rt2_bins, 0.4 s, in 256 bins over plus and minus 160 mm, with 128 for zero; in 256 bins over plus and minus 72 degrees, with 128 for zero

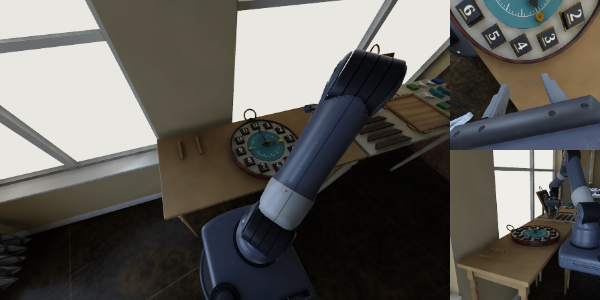R 366 -414 156, 1 1 -100, 98 -20 1, 60. Base. Camera 10 130 734, 56 -18 -81, -30 -95 0

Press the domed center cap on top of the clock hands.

0 120 112 133 128 128 124 117 128 128 128
